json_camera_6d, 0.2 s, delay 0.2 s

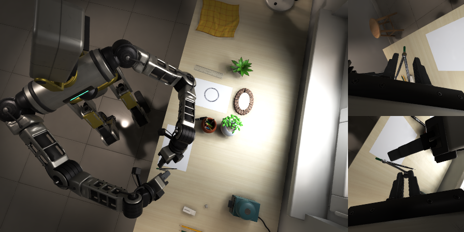R -34 240 829, 46 -21 86, 64 -59 -49, 12. L -43 203 883, -41 65 64, 69 -23 68, 34. Camera 1803, 0 -19 -98
{"right": {"position": [-0.034, 0.240, 0.829], "rotation": [-0.612, -0.779, 0.137, 0.642, -0.590, -0.489], "gripper": 0.012}, "left": {"position": [-0.043, 0.203, 0.883], "rotation": [-0.592, -0.722, 0.357, 0.694, -0.232, 0.682], "gripper": 0.034}}

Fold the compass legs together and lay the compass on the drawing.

{"right": {"position": [-0.034, 0.240, 0.829], "rotation": [-0.612, -0.779, 0.137, 0.642, -0.590, -0.489], "gripper": 0.000}, "left": {"position": [-0.041, 0.217, 0.885], "rotation": [-0.599, -0.706, 0.377, 0.704, -0.241, 0.668], "gripper": 0.034}}
